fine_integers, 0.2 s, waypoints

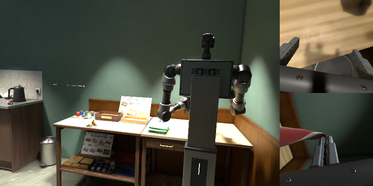R 579 -112 1352, 95 23 -19, 19 5 98, 2. L 394 87 1001, 37 -17 -91, -41 -91 0, 104. Base. Camera -1503 41 1423, 95 29 -12, 29 -96 3
57944,-11246,135187,12057,15443,12683,200,39390,8679,100099,29218,-6245,6256,10403,0,0,0

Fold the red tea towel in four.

57953,-11185,135255,12097,15374,12649,345,39387,8607,100136,29266,-6125,6281,10403,65,0,9
